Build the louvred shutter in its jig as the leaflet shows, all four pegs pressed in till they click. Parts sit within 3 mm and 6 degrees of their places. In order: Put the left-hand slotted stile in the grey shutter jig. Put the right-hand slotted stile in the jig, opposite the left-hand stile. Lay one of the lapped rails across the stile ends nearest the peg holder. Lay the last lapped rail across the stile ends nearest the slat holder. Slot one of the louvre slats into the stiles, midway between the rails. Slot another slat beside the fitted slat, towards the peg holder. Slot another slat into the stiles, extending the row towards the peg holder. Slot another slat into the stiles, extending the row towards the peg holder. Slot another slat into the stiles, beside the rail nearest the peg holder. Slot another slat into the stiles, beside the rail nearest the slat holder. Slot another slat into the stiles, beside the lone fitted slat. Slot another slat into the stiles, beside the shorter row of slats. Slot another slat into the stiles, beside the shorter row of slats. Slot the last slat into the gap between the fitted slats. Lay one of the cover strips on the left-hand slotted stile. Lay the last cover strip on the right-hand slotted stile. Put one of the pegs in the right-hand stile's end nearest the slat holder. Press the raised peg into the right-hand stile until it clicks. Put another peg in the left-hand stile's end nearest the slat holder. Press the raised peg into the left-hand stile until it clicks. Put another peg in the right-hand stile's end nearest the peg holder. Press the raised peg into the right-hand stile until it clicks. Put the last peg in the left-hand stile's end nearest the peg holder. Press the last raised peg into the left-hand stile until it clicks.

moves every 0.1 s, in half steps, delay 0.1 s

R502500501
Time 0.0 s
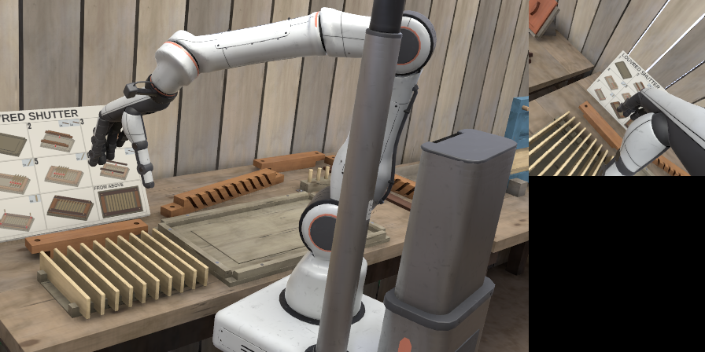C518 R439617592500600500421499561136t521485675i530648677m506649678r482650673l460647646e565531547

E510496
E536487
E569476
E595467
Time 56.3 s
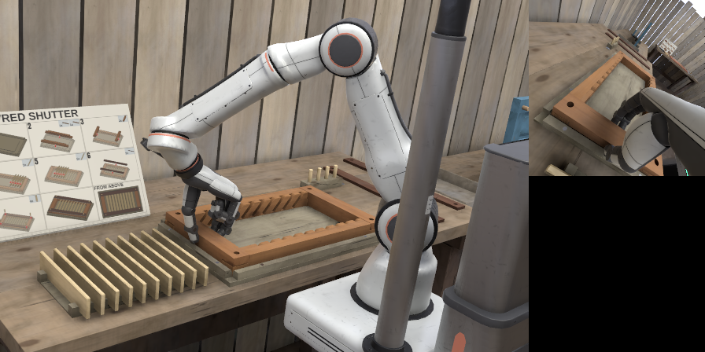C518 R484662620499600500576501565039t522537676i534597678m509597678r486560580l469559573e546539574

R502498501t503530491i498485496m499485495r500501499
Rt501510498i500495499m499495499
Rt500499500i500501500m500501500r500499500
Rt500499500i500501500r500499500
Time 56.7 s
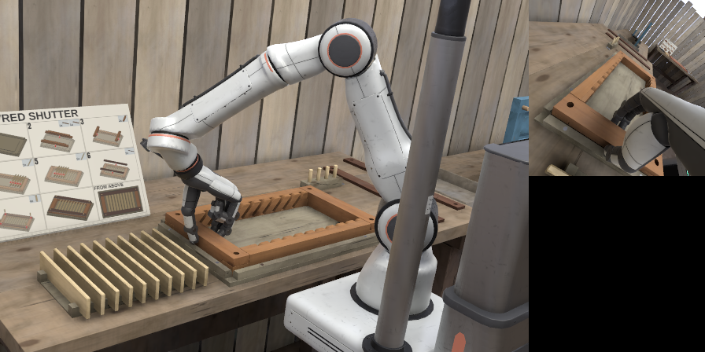C518 R484662620499600500576501565040t522536677i534597678m509597678r486561580l469559572e546539574

Rt500499500i500502500m501502500
Rt500499500i500502500m500502500
Rt500494500i500505500m500505500r500500502l500499502
Rt500492500i500506500m500507500r500499502
Rt500495500i500504500m500504500r500498508l501498507
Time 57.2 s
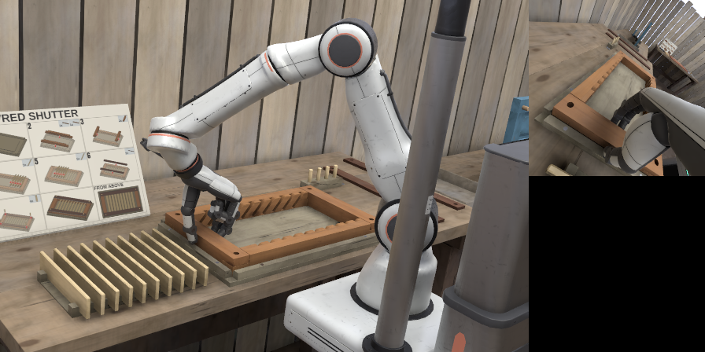C518 R484662620499600500576501565047t521533677i534601678m509601678r486560580l469559573e546539574

Rr500499506l501498505
R503494500r500499504
R501474498r500500503l501498504
R500454494t500504500i500496500m499496500r500499506l501499506
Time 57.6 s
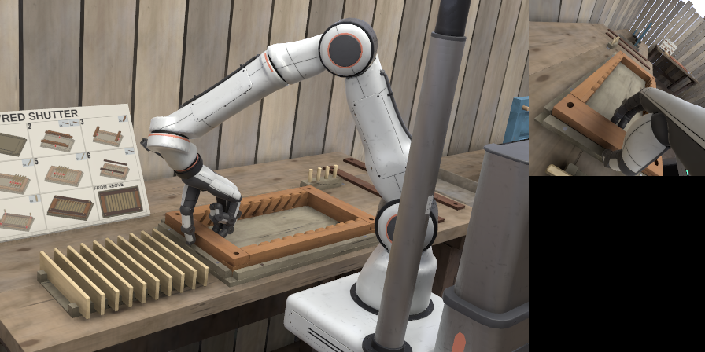C518 R484662620499600500576501565056t521528677i534605678m510605678r486558587l469556579e546539574

R493452484497500503500t500509500i500490500m499491500
R486460470495500506500t500512500i500487500m500487500
R480474462494500508500t500511500i500487500m500487500r500500501
R475480455491500508500t500511500i500488500m500487500
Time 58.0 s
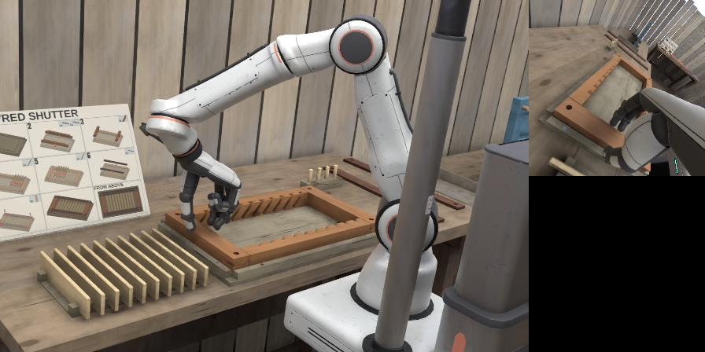C518 R482653616496600498576504565039t521536677i534596678m509596678r486557593l470555585e550537572

R476490454491500508500t500510500i500493500m500494500
R478498458492500509500t500503500i500496500m500496500
R480506465492500509500t500501500
R483510470492500506500t500504498i499496498m500496498r500500499l500500499
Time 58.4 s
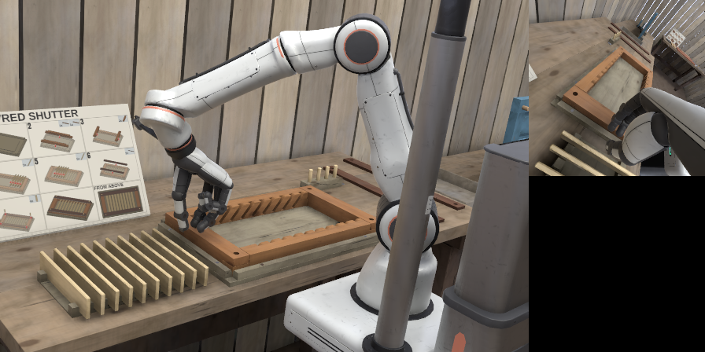C518 R476651606490599493576512564016t522547677i534585679m509585678r486557593l470555585e551536570

R488510480493500505500t500502500i500499500m500499500r500500501l501500500
R493510486t500502500l501500500
R498506493r500500501l500500501
R501500498499500502500l499500500
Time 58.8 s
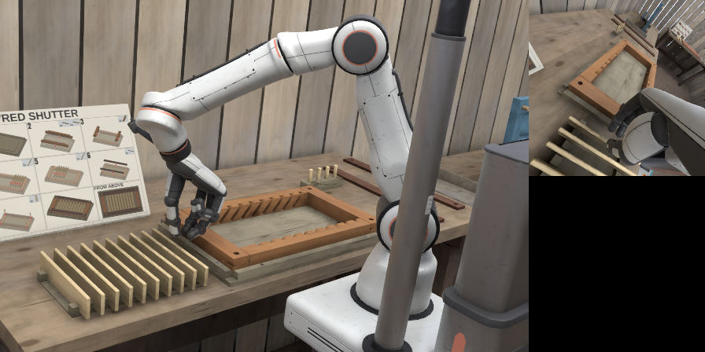C518 R472653601487599489576517563013t522549676i534583678m509583678r486557594l470555585e550537570

hold
hold
R500512497l501500500
R498526496
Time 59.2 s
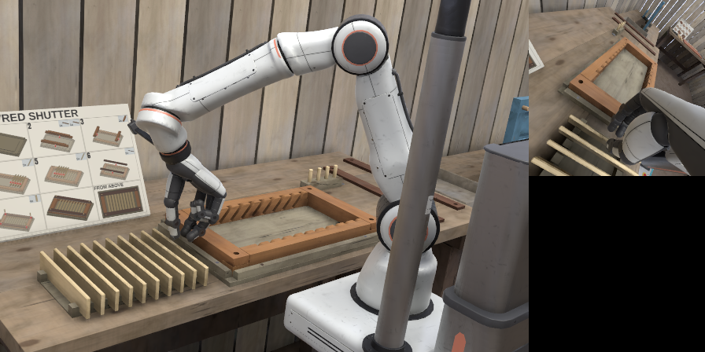C518 R472653601487598489575518563013t522549676i534583679m509584678r486557594l469555585e550536570

R500528497
R503522500
R506518502
R505516504
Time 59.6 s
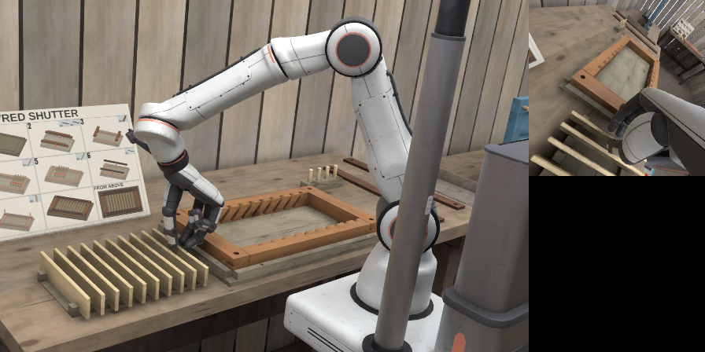C518 R472659600487598489576517563013t522550676i534583679m509584678r486557594l470555585e547538570

R506512505
R509508505
R507504504
hold
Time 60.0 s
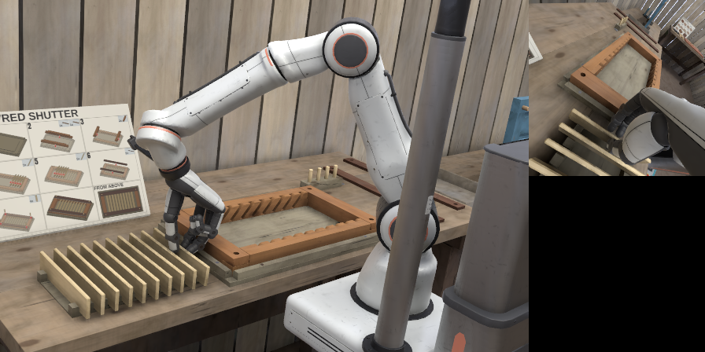C518 R473662601487598489575518563013t522550676i534583679m509584678r486557594l470555585e547538570

hold
Rt500502500i500495499m500496499
Rt500504500i500493499m500494499
Rt500504500
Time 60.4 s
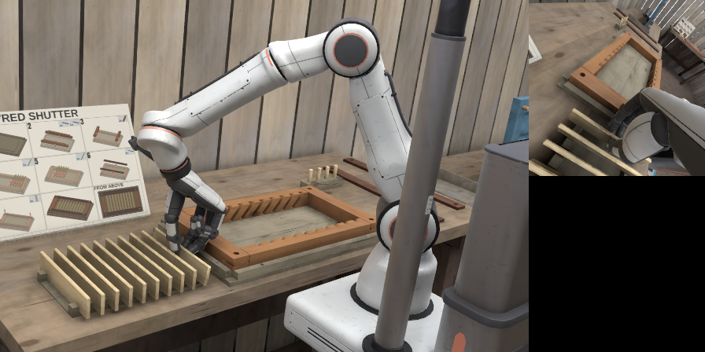C518 R473662601487598489575518563009t522551676i534581678m509581678r486557594l470555585e547538570

Rt500501500m500495500
Ri499499500m500500499
Rt500506498i499498499m500499499r500500498l500500498
Rt501510497i499497499m500498499r500500496l501500496
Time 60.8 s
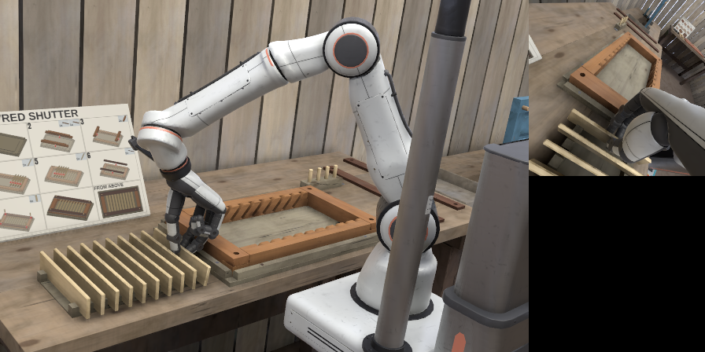C518 R473662601487598489575518563006t522551677i534578678m509578678r486557594l470555585e547538570

Rt501511497i499496499m500496499r500500496
Ri499495498r500500496l501501496
Ri499494498m499495498r500500496l501501496
R503494500r500500496
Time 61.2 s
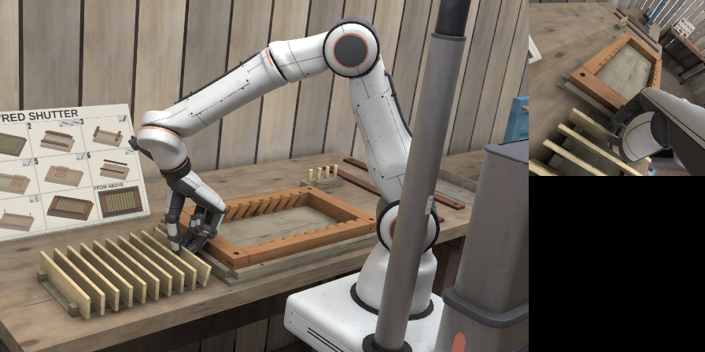C518 R473662601487598489575518563004t522553676i534578678m509578678r486557589l470556580e547538570

R506474502r500501496l500501497
R512452510m500496498r500501496l500501497
R528438526498500506500
R546436542495502509500r499501496l500501497
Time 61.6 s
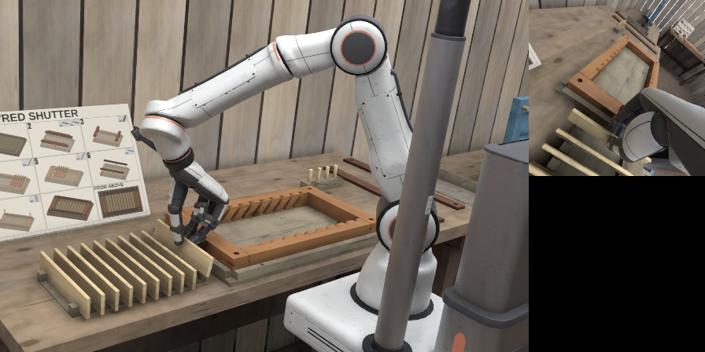C518 R475655603486598489575518563004t522553676i534577678m509578678r487557584l470557576e550537570

R561438554491502511500
R569444564491502511500
R577458573491502514500r500502499l500501499
R582474577491502514500
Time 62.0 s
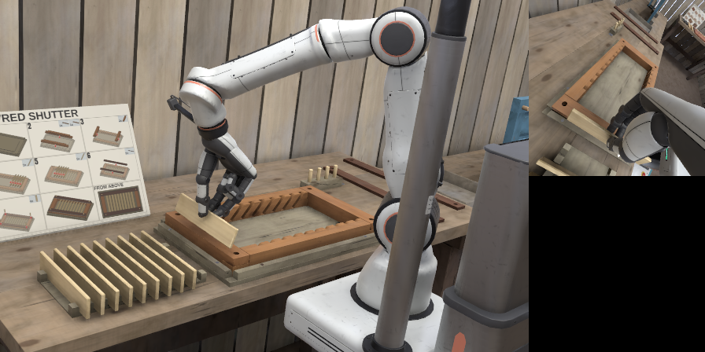C518 R487643615477596482574529561004t522553676i534577678m509578678r486558581l469558573e568531570

R585488580492502512500
R585498580492500512500r499502499
R583506578492500512500
R582510577492502512500
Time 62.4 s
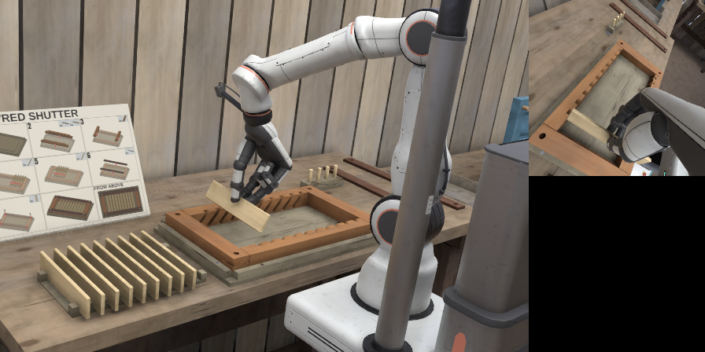C518 R505640632466591475570542558004t522553676i534577678m509578678r486561580l469559573e582529567

R582512577492502512500
R583516578492502512500
R583518578494502513500
R582518577495502512500
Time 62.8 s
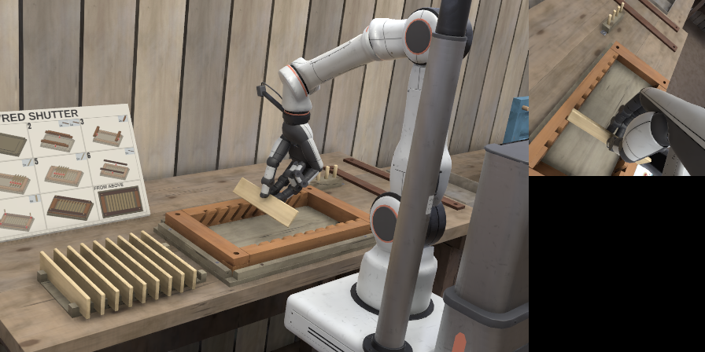C518 R522643649456584469565554554004t522553676i534577678m509578678r485561580l469559573e584529567

R580520576494500510500
R573522572494500510500
R559518558495502509500
R545514543498502506500
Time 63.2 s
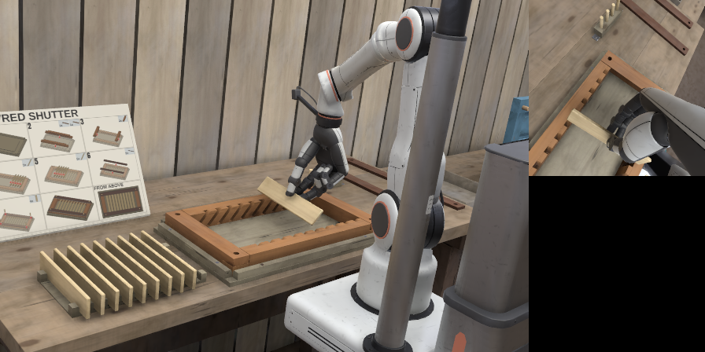C518 R539647665448578464559563550004t522553676i534577678m509578678r485561580l469559573e582530577

R523508522
hold
hold
R500498497500500500500
